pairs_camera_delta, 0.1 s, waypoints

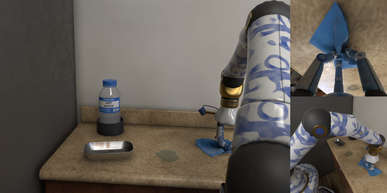R 283 177 904, -3 97 24, 83 -11 55, 4, tips 0 -3 147, 11 7 146, -11 7 147. Camera 1250, 3 -97 -24

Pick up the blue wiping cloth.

position x=+0 y=+2 z=+0 rotation rx=-0.1 ry=+0.0 rz=+0.0 grip=+40 thumb thumb_x=+0 thumb_y=+32 thumb_z=-26 index index_x=-37 index_y=-22 index_z=-35 middle middle_x=+38 middle_y=-23 middle_z=-37
